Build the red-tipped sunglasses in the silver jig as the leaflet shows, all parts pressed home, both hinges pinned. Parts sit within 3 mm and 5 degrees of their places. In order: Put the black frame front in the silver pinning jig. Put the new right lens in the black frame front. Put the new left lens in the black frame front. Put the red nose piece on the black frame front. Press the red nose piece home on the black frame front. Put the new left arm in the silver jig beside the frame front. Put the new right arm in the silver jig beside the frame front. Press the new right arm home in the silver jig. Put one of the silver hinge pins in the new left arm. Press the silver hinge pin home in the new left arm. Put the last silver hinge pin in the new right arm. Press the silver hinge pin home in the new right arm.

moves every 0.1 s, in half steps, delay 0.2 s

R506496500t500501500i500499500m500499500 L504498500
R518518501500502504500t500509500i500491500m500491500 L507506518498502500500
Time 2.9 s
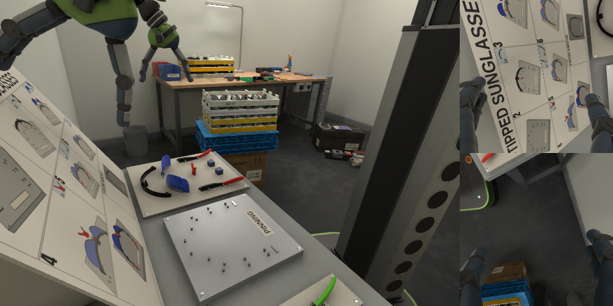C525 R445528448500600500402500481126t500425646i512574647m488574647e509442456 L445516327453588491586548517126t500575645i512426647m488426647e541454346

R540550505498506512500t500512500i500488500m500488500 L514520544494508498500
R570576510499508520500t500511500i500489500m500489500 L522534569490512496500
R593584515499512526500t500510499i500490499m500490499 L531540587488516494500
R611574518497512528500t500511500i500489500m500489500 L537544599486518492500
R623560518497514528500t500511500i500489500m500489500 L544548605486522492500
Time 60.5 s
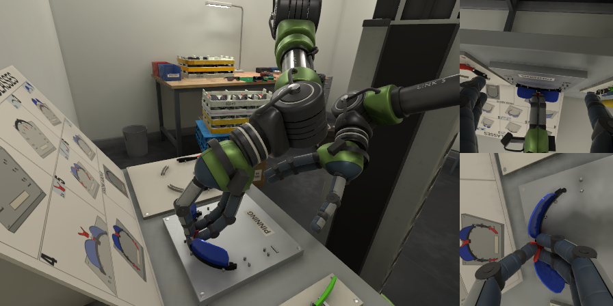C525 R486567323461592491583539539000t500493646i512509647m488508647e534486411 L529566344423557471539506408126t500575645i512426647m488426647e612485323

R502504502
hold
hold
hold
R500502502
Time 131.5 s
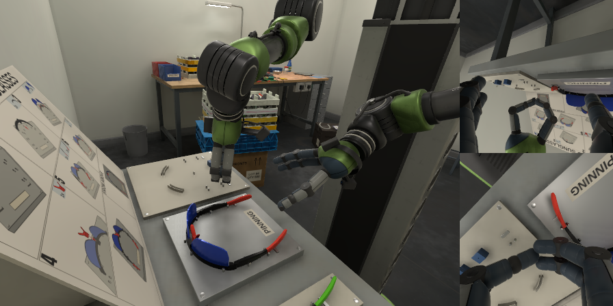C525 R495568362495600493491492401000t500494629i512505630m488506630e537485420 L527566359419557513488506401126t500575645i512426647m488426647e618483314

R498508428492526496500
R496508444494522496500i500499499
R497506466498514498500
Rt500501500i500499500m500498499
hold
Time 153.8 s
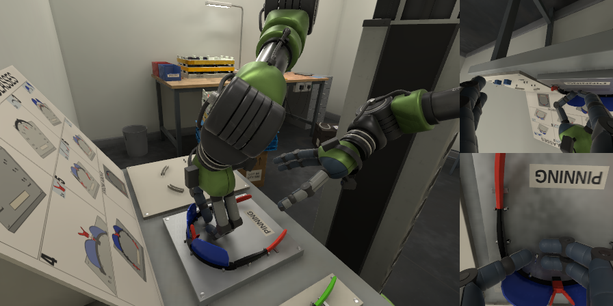C525 R491577334500600500560500420008t500487629i512512631m488512630e527483393 L527566359419557513488506401126t500575645i512426647m488426647e618483314

Rt500504501i500496500m500495500
Rt500504501i500497500
Rt500501499i500498499m500498499
Rt500503498i500497498m500497498
hold
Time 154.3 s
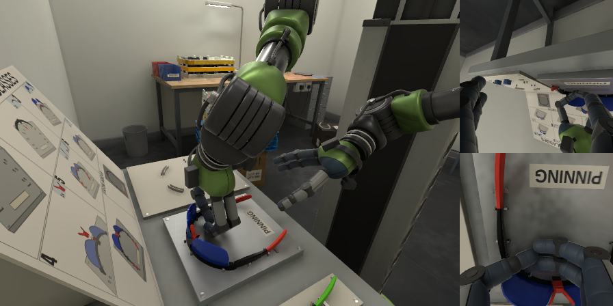C525 R491577334500600500560500420000t500494629i512505631m488505631e527483393 L527566359419557513488506401126t500575645i512426647m488426647e618483314

hold
R500494500
R500488500
R500482502
R502478502
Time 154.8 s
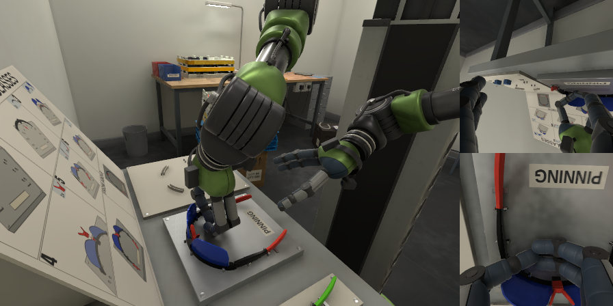C525 R491577334500600500560500420000t500494629i512504630m488505630e527483393 L527566359419557513488506401126t500575645i512426647m488426647e618483314

R502476502
R502476502
R500482502
hold
hold
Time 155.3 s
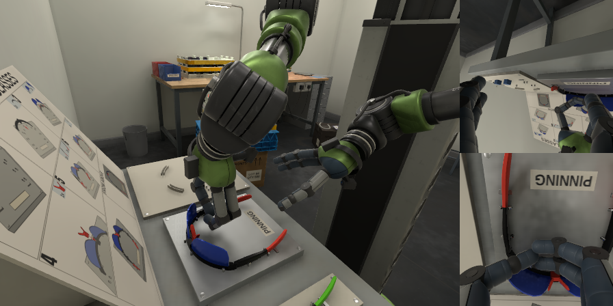C525 R491572334500600500560500420000t500494629i512504630m488505630e528483395 L527566359419557513488506401126t500575645i512426647m488426647e618483314

hold
R502486504
R500472510498502502500
R497470532496510504500
R494476556494518504500
R491482576492524506500
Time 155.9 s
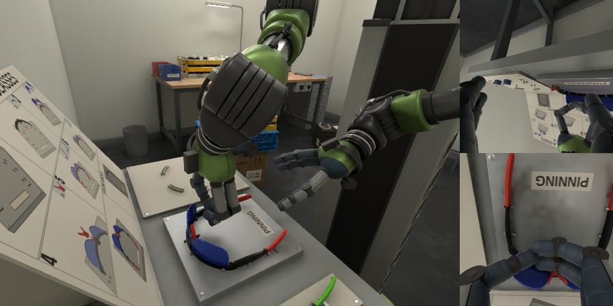C525 R491569335500600500560500420000t500494629i512504630m488505630e528484397 L527566359419557513488506401126t500575645i512426647m488426647e618483314

R489486584490524506500
R489488586490526506500
R489488584490526506500
R489490578492530504500
R486492571492536504500
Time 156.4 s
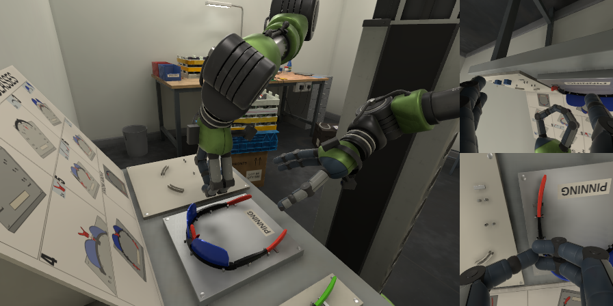C525 R489565349496600494547497412000t500494629i512504630m488505630e533486412 L527566359419557513488506401126t500575645i512426647m488426647e618483314

R484496557494542502500
R483500543494544502500
R483502533496544500500
R485504527496546500500
R483504525496546500500
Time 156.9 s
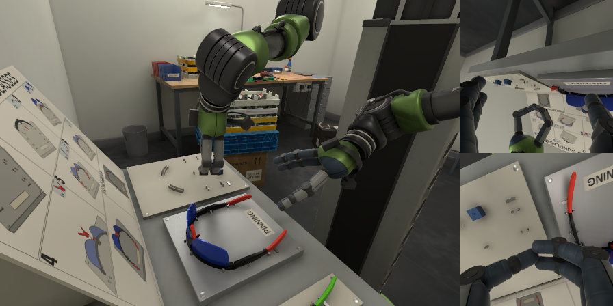C525 R486564362492599491526493404000t500494629i512504630m488505630e538485421 L527566359419557513488506401126t500575645i512426647m488426647e618483314

R483504523496546500500
R483504523494546498500
R485504523494546498500
R485504523494546498500
R485502523494544498500
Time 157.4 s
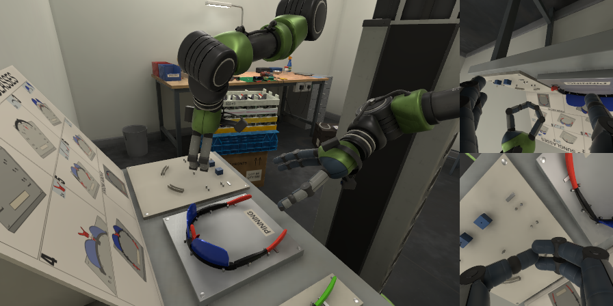C525 R482565368488599490489489401000t500494629i512504630m488505630e539485420 L527566359419557513488506401126t500575645i512426647m488426647e618483314

R483502521494544498500
R485502521494542498500
R488502514496530500500
R494502508498516500500
hold
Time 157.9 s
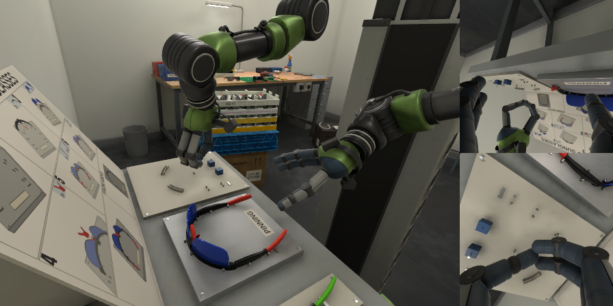C525 R478566372487599490458485411000t500494629i512504630m488505630e539485419 L527566359419557513488506401126t500575645i512426647m488426647e618483314

hold
hold
R502500504492514498500
R502502506486528496500
R504502508480538495500
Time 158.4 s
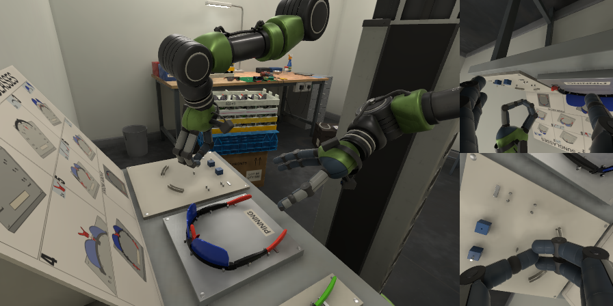C525 R477566373486598490452484414000t500494629i512504630m488505630e539485419 L527566359419557513488506401126t500575645i512426647m488426647e618483314

R504502508478540493500
R504504510476540491500
R504504510476540491500
R504504510476540491500
R506502510474540491500
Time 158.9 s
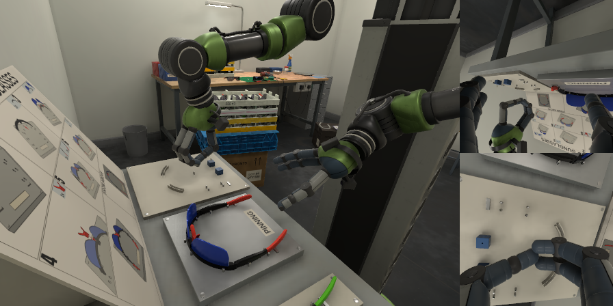C525 R478567374487597479430476433000t500494629i512504630m488505630e542485420 L527566359419557513488506401126t500575645i512426647m488426647e618483314

R508504510474538491500
R508504510472536489500
R508504510470534489500
R508504512468534489500
R510504514466532491500
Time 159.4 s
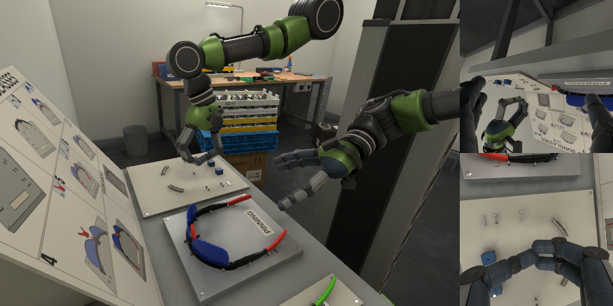C525 R479568376486592464413471461000t500494629i512504630m488505630e547485420 L527566359419557513488506401126t500575645i512426647m488426647e618483314

R512502514464528491500
R516502513460522493500
R518502513458518497500
R520502513456512504500
R520502513456506510500
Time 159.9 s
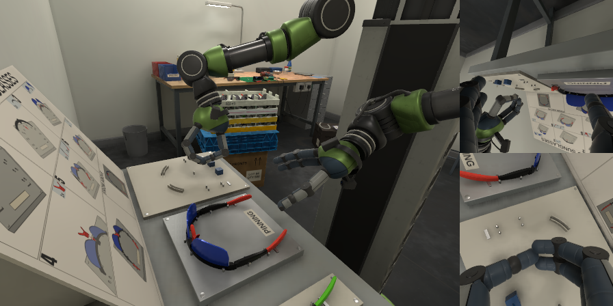C525 R481568378482581444405471487000t500494629i512504630m488505630e552484417 L527566359419557513488506401126t500575645i512426647m488426647e618483314

R522502513456502512500
R522502513456502514500
R522502513456500514500
R522502513456500514500
R522502513456500514500
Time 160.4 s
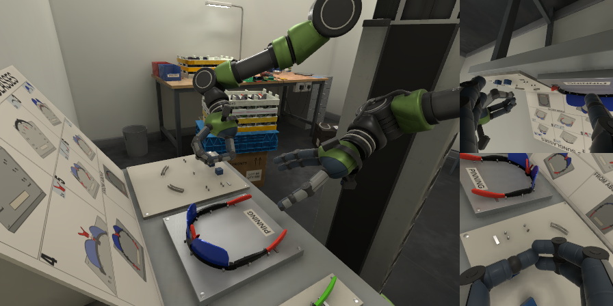C525 R485568380476561424407464501000t500494629i512504630m488505630e554483411 L527566359419557513488506401126t500575645i512426647m488426647e618483314

R522502513456500514500
R522502511456500514500
R520502511458500513500
R516502507470500509500
R508500506484500505500
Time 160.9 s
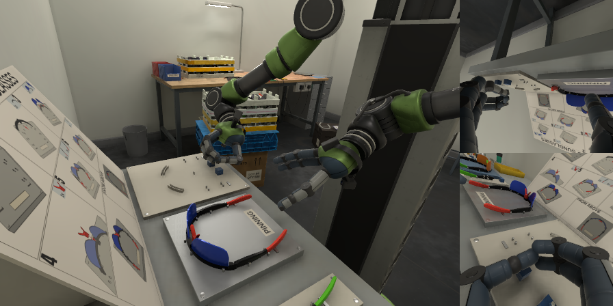C525 R490568382471527408411457515000t500494629i512504630m488505630e546485408 L527566359419557513488506401126t500575645i512426647m488426647e618483314

hold
R502498500498500500500
hold
hold
hold
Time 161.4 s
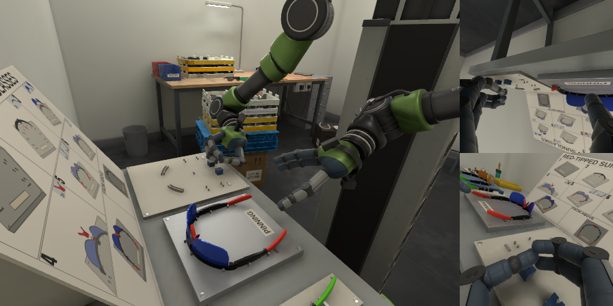C525 R491568383470517406412456520000t500494629i512504630m488505630e540485410 L527566359419557513488506401126t500575645i512426647m488426647e618483314

R500500500504490500500
R500500500508482500500
R500498500510474500500
R500498502510474500500
R498498502508472500500
R500498500506472498500
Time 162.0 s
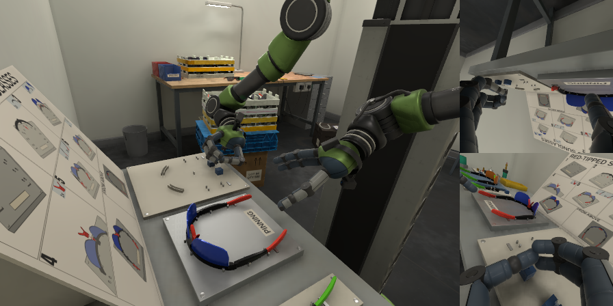C525 R491568383477520405411456512000t500494629i512504630m488505630e539485411 L527566359419557513488506401126t500575645i512426647m488426647e618483314

R500500500504470498500
R500500500502470498500
R500500500500470500500
R500498500500472500500
R500498500498472500500
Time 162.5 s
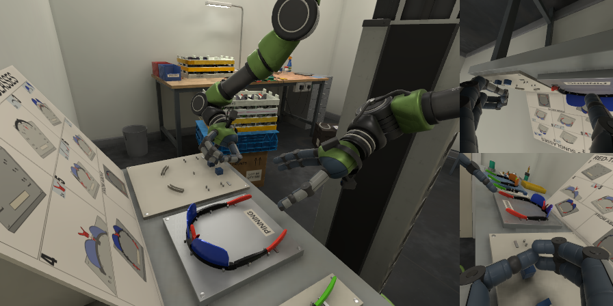C525 R492568383498524403410456491000t500494629i512504630m488505630e533486414 L527566359419557513488506401126t500575645i512426647m488426647e618483314

R500500500496472498500
R500500500494470498500
R500500500494472498500
R500500500492472498500
R500500500492474498500
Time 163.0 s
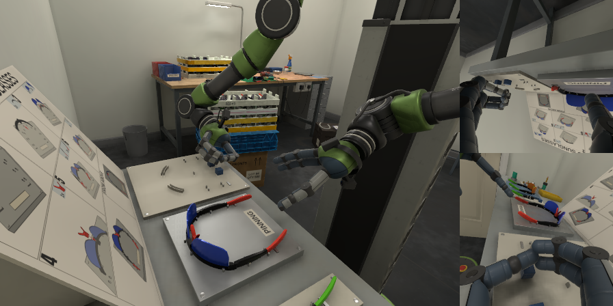C525 R492568383518522404414457474000t500494629i512504630m488505630e523485417 L527566359419557513488506401126t500575645i512426647m488426647e618483314

R500500500494480498500
hold
hold
hold
hold
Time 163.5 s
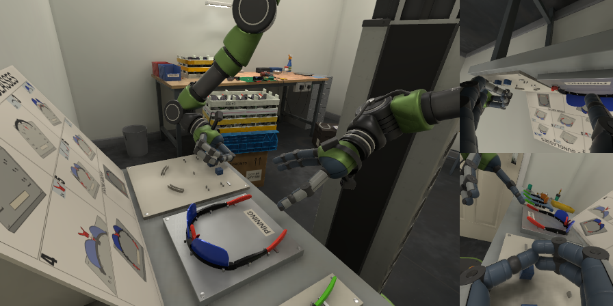C525 R492568383534517407418456462000t500494629i512504630m488505630e510482419 L527566359419557513488506401126t500575645i512426647m488426647e618483314

R502500500
R502502500
R502504500
R502504500
R500504500
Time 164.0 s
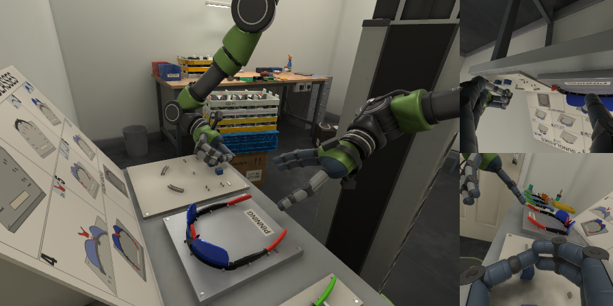C525 R492569383534517408419456462000t500494629i512504630m488505630e510482419 L527566359419557513488506401126t500575645i512426647m488426647e618483314

R500504500
R502504500
R502504500
hold
hold
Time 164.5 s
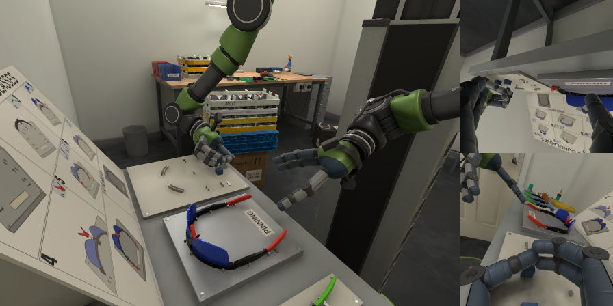C525 R492569383534517408419456462000t500494629i512504630m488505630e507481419 L527566359419557513488506401126t500575645i512426647m488426647e618483314

R502500500
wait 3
R502500500
R502502500
hold
hold
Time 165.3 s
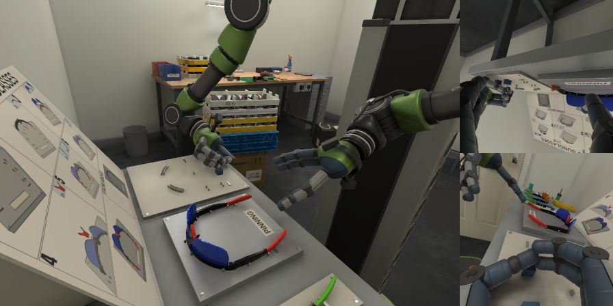C525 R492570383534517408419456462000t500494629i512504630m488505630e506481419 L527566359419557513488506401126t500575645i512426647m488426647e618483314

hold
hold
R502500500
R502502500
hold
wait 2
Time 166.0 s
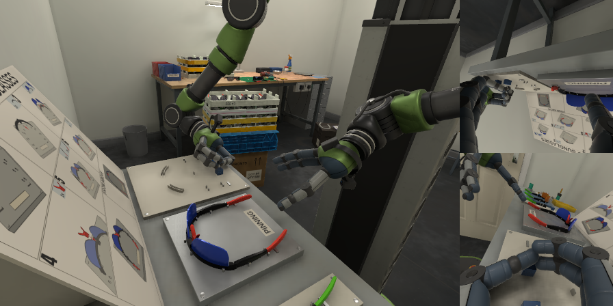C525 R492571383534517408419456462000t500494629i512504630m488505630e504481420 L527566359419557513488506401126t500575645i512426647m488426647e618483314

hold
hold
R500498502
hold
hold
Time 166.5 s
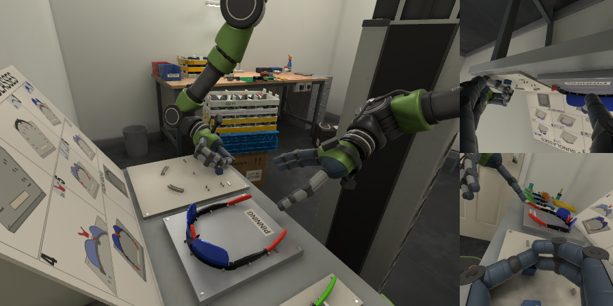C525 R492571383534517408419456462000t500494629i512504630m488505630e503480420 L527566359419557513488506401126t500575645i512426647m488426647e618483314

hold
R502500498
hold
hold
hold
hold
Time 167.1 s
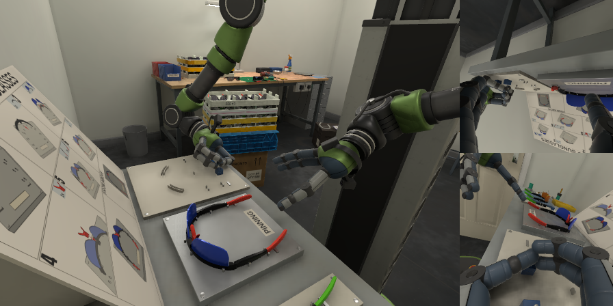C525 R492571383534517408419456462000t500494629i512504630m488505630e503480420 L527566359419557513488506401126t500575645i512426647m488426647e618483314

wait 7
R502500502
hold
hold
hold
hold
R504500500
hold
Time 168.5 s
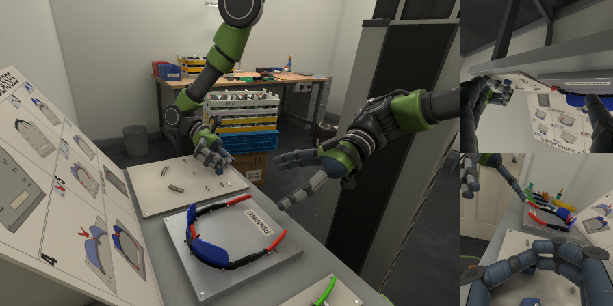C525 R492571383534517408419456462000t500494629i512504630m488505630e502480420 L527566359419557513488506401126t500575645i512426647m488426647e618483314

hold
hold
R502500500
hold
hold
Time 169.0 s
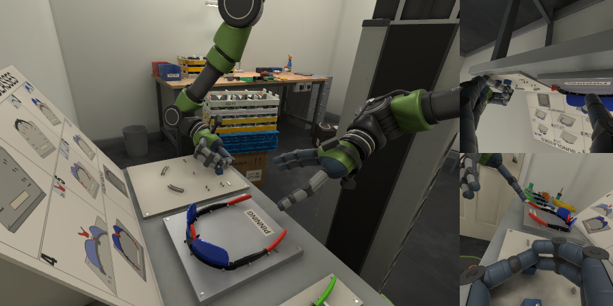C525 R492571383534517408419456462000t500494629i512504630m488505630e502480420 L527566359419557513488506401126t500575645i512426647m488426647e618483314

hold
hold
R502500502t500502499
Rt500501499i500499500m500498499
R504498504t500501500
hold
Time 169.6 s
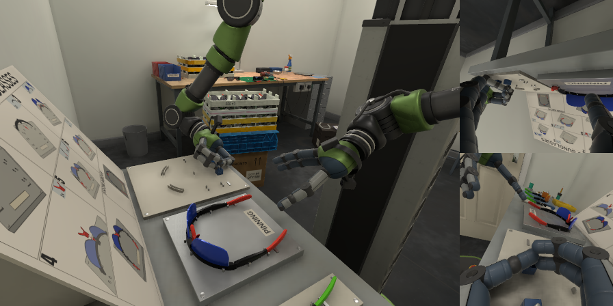C525 R492571383534517408419456462000t500494629i512504630m488505630e501479420 L527566359419557513488506401126t500575645i512426647m488426647e618483314

R504498504
Rm500498499
R504500504
hold
R504500504i500499500
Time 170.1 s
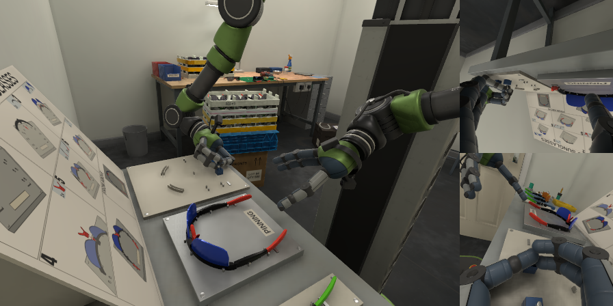C525 R492571383534517408419456462000t500494629i512504630m488506631e502480420 L527566359419557513488506401126t500575645i512426647m488426647e618483314

Rt500500499
R504498504
hold
hold
R502500500
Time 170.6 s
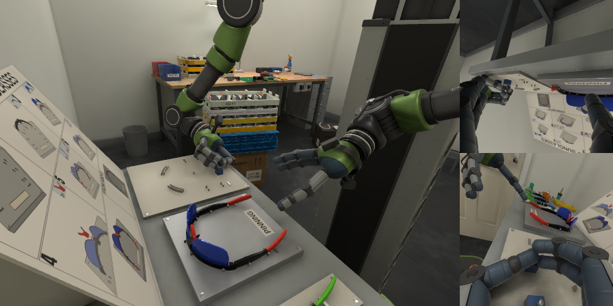C525 R492571384534517408419456462000t500494629i512504631m488507632e502480421 L527566359419557513488506401126t500575645i512426647m488426647e618483314

R502502500t500501500
hold
hold
hold
hold
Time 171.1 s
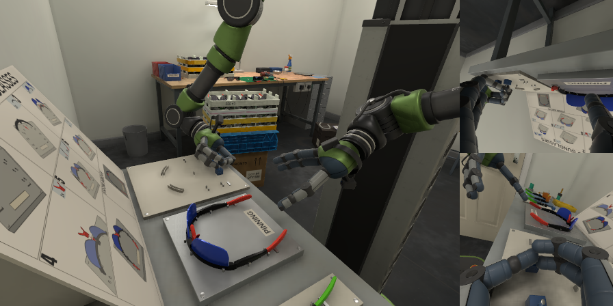C525 R493571384534517408419456462000t500494629i512504630m488506631e501479421 L527566359419557513488506401126t500575645i512426647m488426647e618483314

Rt500499500i500501500m500498499
Rt500495500i500505500m500503499
Rt500491500i500510500m500508499
Rt500490501i500511500m500509500
Rm500508500
Rm500504500
Rt500499500
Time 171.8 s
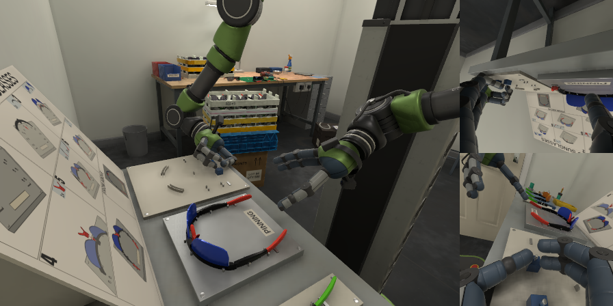C525 R493572384534517408419456462009t500486629i512512630m488512630e501479421 L527566359419557513488506401126t500575645i512426647m488426647e618483314

hold
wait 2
R500492500
R500486500
R502480500
R504478500
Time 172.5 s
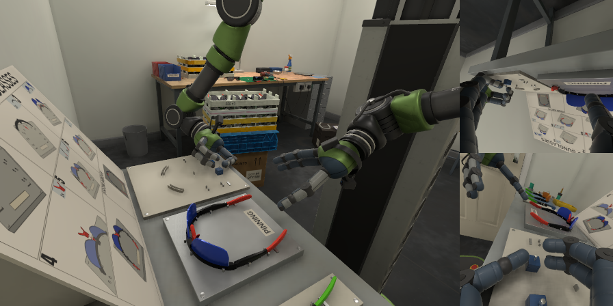C525 R493572384534517408419456462016t500483630i512516631m488516630e501480421 L527566359419557513488506401126t500575645i512426647m488426647e618483314

hold
R504490500
hold
hold
hold
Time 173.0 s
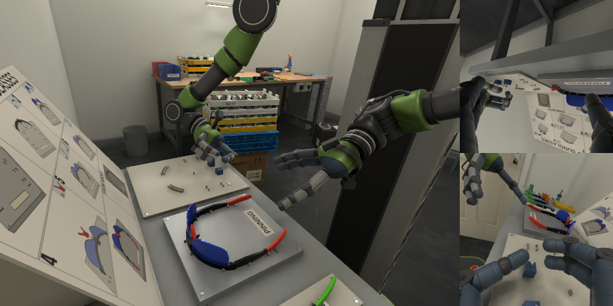C525 R493568384534518408419456461016t500483630i512516631m488516630e511483419 L527566359419557513488506401126t500575645i512426647m488426647e618483314

R494500496514504504500
R488498492528506505500
R484496489540510509500
R484494489542510509500
R484494489542512509500
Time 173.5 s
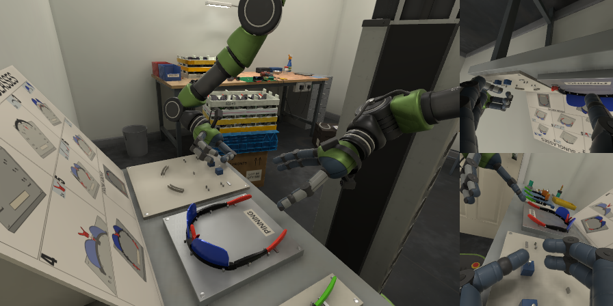C525 R491568384533524409419458460016t500483630i512516631m488516630e516484418 L527566359419557513488506401126t500575645i512426647m488426647e618483314

R482494489542514509500
R482496487540516509500
R482496487540516509500
R482496487540516511500
R482496489540516511500
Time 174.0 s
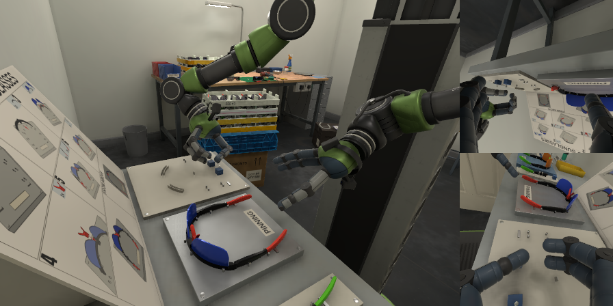C525 R487568381523553419417467455016t500483630i512516631m488516630e532486414 L527566359419557513488506401126t500575645i512426647m488426647e618483314

R482496489541516515500
R484498489539512517500
R488496490537504523500
R492496492535494527500
R498496496531482529500
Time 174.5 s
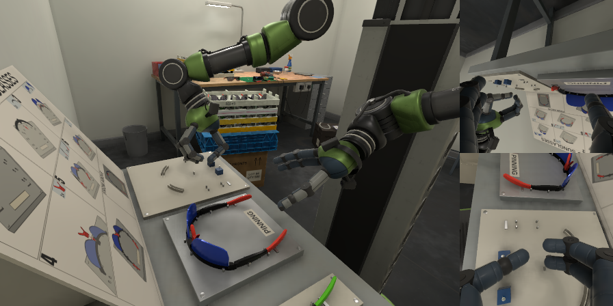C525 R483568379510575434415473455016t500483630i512516631m488516630e541485415 L527566359419557513488506401126t500575645i512426647m488426647e618483314

R500496500529476529500
R502498502527470529500
R504498502527468527500
R506498502525464525500
R506496502525464523500
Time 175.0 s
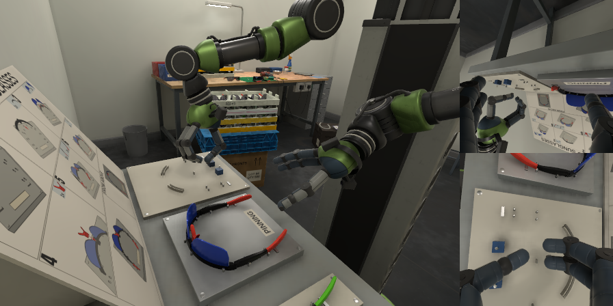C525 R481568379498590457427469439016t500483630i512516631m488516630e547485419 L527566359419557513488506401126t500575645i512426647m488426647e618483314

R506496502525462521500
R506498502525462519500
R508498504525462517500
R508498504525462515500
R510498506524460513500
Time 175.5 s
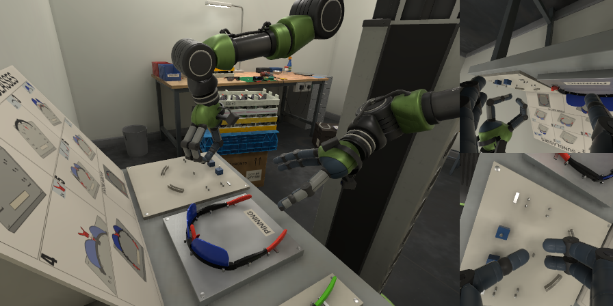C525 R482568380492596473451472417016t500483630i512516631m488516630e548484423 L527566359419557513488506401126t500575645i512426647m488426647e618483314

R512498506526460511500
R518500507526460507500
R526502511524460501500
R539504515522460491500
R547506518518462485500
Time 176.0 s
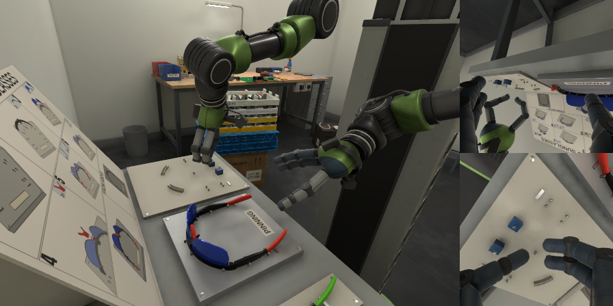C525 R484567381488599488480486403016t500483630i512516631m488516630e547484427 L527566359419557513488506401126t500575645i512426647m488426647e618483314

R543512517513468484500
R532518513510476488500
R520516507506486492500
R510508504
hold
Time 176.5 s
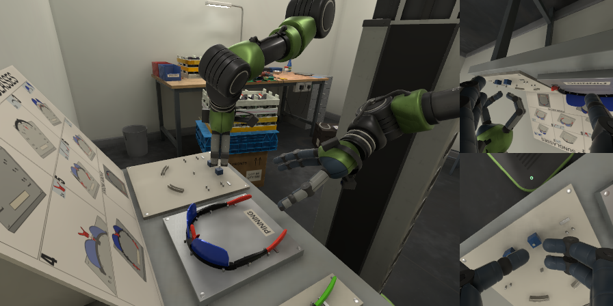C525 R492570384498600499505499400016t500483630i512516631m488516630e546484429 L527566359419557513488506401126t500575645i512426647m488426647e618483314

hold
R500506502t500502500i500498500m500497500
R500512502t500503498i500498499m500498499
R500516502t500502500i500498500m500498500
R500514500t500503498i500498499m500498499
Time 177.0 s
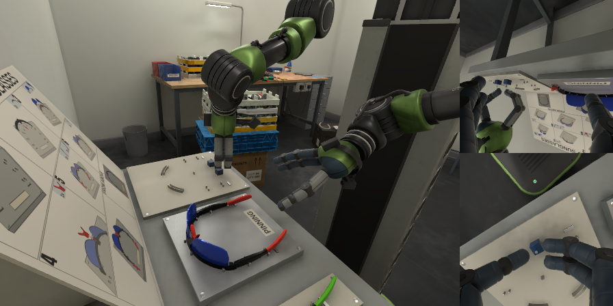C525 R494571385500600500508500400014t500484629i512515631m488515630e546484429 L527566359419557513488506401126t500575645i512426647m488426647e618483314

R500512500t500499501i500500501m500500501
R500510500t500502499i500498499m500498499
Rt500499501i500500501m500500501
hold
Rt500499501
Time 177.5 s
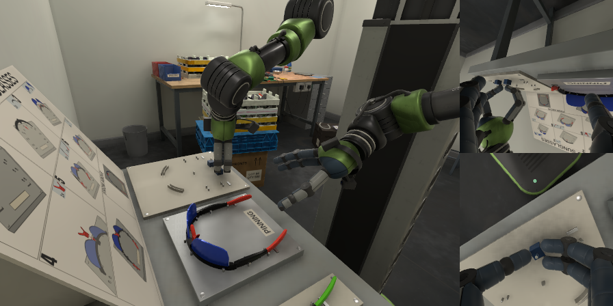C525 R493574385500600500507500400010t500486628i512513630m488513630e545484428 L527566359419557513488506401126t500575645i512426647m488426647e618483314

R502500502t500502501i500497500m500498500
Rt500503499i500497499m500498499
Rt500502500i500498500m500498500
Rt500503498i500497499m500497499
Rt500500501i500499500m500499500
hold
Rt500499501i500501500
hold
